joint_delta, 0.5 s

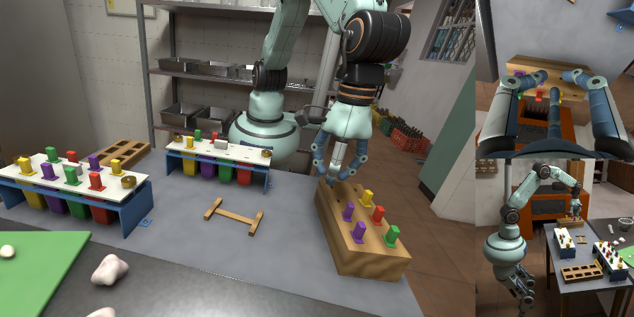R joints -27 29 84 -3 60 -144, 485 252 153, 0 1 -100, -99 13 1, 27, tips 0 -22 147, 19 11 146, -19 11 146. Torso joints 280. Base. Camera 947 177 383, -86 -24 -45, -31 95 8

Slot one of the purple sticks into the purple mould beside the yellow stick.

R469583400497516419500t500500500i500500500m500500500 B500500500
